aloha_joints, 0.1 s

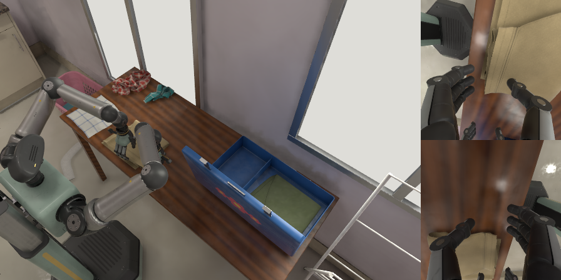R joints 127 32 -120 107 -74 31 -29, 497 -181 89, -8 0 -100, -99 -15 7, 59, tips 0 -39 145, 23 38 147, 0 38 147, -23 38 147. L joints 122 12 -109 101 -70 32 8, 473 4 95, -7 -4 -100, 99 15 -7, 60, tips 0 39 145, 23 -38 147, 0 -38 147, -23 -38 147. Torso joints 548. Base. Camera 6 -921 1452, 47 37 -80, 62 -78 0
[2.131, 0.213, -1.907, 1.761, -1.217, 0.563, 0.132, 0.47, 0.000, 0.039, 0.145, 0.023, -0.038, 0.147, 0.000, -0.038, 0.147, -0.023, -0.038, 0.147, 2.214, 0.558, -2.102, 1.862, -1.288, 0.534, -0.507, 0.47, 0.000, -0.039, 0.145, 0.023, 0.038, 0.147, 0.000, 0.038, 0.147, -0.023, 0.038, 0.147, 0.548, 0.000, 0.000, 0.000]

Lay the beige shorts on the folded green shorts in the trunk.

[2.129, 0.216, -1.910, 1.759, -1.216, 0.563, 0.126, 0.47, 0.000, 0.038, 0.145, 0.023, -0.037, 0.146, 0.000, -0.038, 0.147, -0.023, -0.039, 0.147, 2.211, 0.551, -2.103, 1.855, -1.288, 0.536, -0.508, 0.48, 0.000, -0.039, 0.145, 0.023, 0.038, 0.147, 0.000, 0.038, 0.147, -0.023, 0.038, 0.147, 0.548, 0.005, 0.006, -0.005]
